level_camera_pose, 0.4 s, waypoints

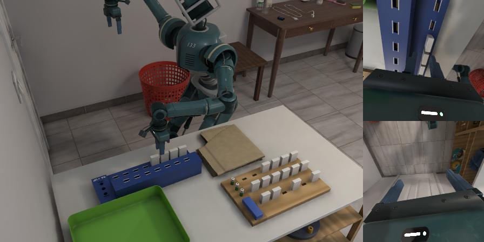R -360 724 1766, 0 100 0, 57 0 -82, 110. L -91 1020 1119, 0 100 0, -45 0 89, 32. Base. Camera 1141, 0 61 79, 100 0 0
R410681692500600500557500418110 L477755530500600500455500589032 B500500500

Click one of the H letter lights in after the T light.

L513755532500600500455500589032
